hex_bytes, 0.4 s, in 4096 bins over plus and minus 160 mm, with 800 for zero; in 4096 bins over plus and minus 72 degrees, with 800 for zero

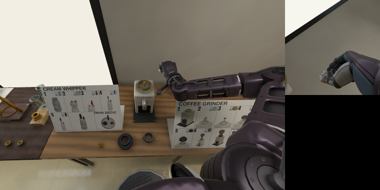R 102 389 480, -7 68 73, -20 -73 66, 12, tips 12 23 104, 20 47 105, 5 49 105, -9 36 47, -18 35 42. Base. Head -22 51. Camera 725, 0 78 63, 100 0 0

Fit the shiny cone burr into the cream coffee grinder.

91D7F083891E89D70FFFF800800800800800800800800800800800800800800800800800800800800
